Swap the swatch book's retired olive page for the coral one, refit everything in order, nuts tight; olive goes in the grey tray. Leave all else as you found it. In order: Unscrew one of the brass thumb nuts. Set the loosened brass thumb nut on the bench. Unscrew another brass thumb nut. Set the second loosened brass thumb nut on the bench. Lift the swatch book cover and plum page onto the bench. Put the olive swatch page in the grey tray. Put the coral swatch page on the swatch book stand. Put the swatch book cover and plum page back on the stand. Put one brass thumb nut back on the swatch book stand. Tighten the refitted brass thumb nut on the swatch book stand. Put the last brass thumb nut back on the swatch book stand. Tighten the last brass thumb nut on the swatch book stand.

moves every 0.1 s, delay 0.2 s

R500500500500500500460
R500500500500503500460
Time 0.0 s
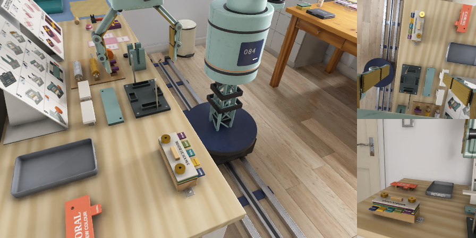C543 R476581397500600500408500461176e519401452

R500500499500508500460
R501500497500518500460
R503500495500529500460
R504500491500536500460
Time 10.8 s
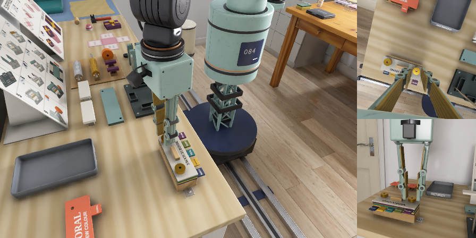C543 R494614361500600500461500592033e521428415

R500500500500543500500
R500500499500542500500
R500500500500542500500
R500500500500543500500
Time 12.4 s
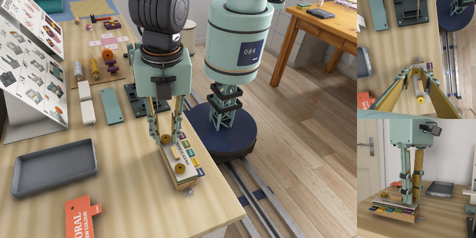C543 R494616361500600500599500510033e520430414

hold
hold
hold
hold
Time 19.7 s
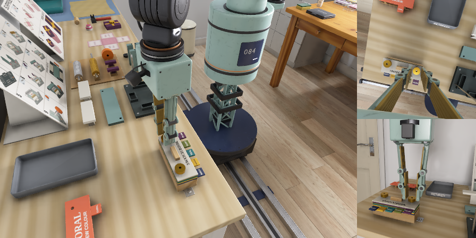C543 R494614361500600500467500594033e521428415

R500500500500543500500
R500500500500543500500
R499500500500542500500
R500500500500542500500
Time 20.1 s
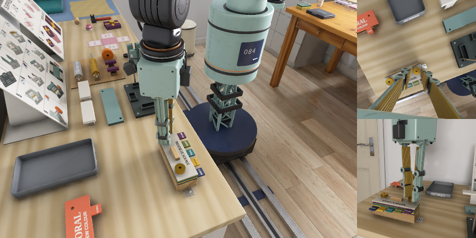C543 R494614361500600500528500596033e521428415

R500500500500543500500
R500500500500543500500
R500500499500543500500
R500502500500538500500
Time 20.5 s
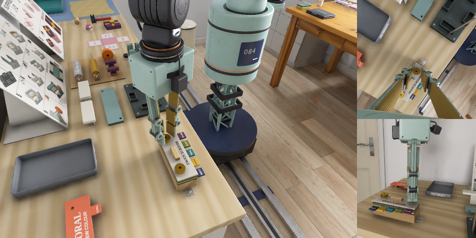C543 R494614361500600500579500562033e521428415

R500506500500530500500
R500508500499519500500
R500505500499509500500
hold
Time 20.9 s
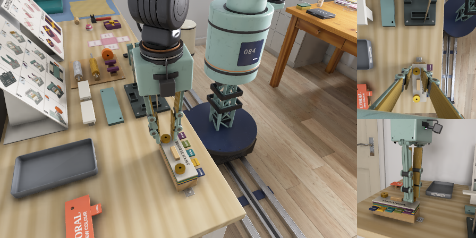C543 R494615361500600500599499516033e520429414

hold
R500500500500500500483
hold
hold
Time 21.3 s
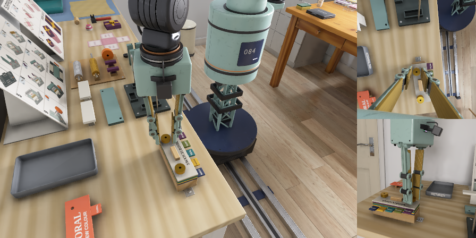C543 R494616361500600500599500512033e520429414

hold
hold
hold
R500500500501492500500
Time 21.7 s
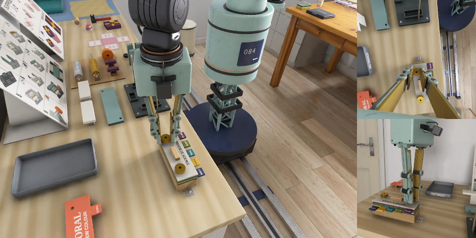C543 R494616361500600500599500511025e520429414

R500500500500476500500
R500500500500463500500
R500500500500458500500
R500500500500457501500
